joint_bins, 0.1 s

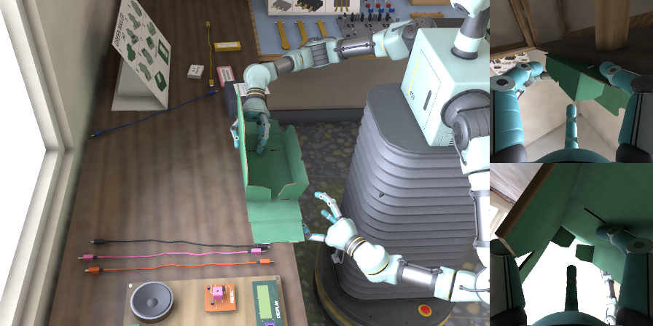R joints 54 36 -58 85 -88 64 9, 555 -53 853, 10 87 -49, -99 7 -7, 80, tips 0 -48 147, 43 23 146, -41 24 147. L joints -9 52 -23 112 -45 32 -3, 391 176 798, 51 -85 -9, 79 51 -34, 91, tips 0 54 146, 46 -27 147, -47 -27 147. Torso joints 305. Base. Camera 692 1113 1892, -7 -72 -69, -100 7 3

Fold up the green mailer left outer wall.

128 128 128 128 128 128 128 193 128 128 128 127 128 128 128 128 128 146 137 117 128 122 139 137 165 128 128 128 128 128 128 128 128 128 128 128 128 128
